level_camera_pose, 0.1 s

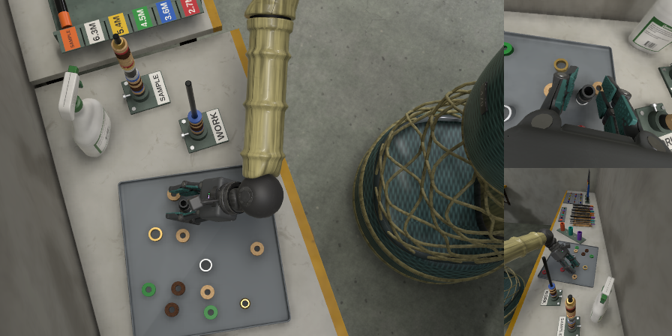R -119 1310 244, -71 71 6, 8 0 100, 44. Camera 1371, 2 97 24, 100 -2 0
R470828311429571506508500600044

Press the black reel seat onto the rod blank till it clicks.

R471830311429571505508500600044
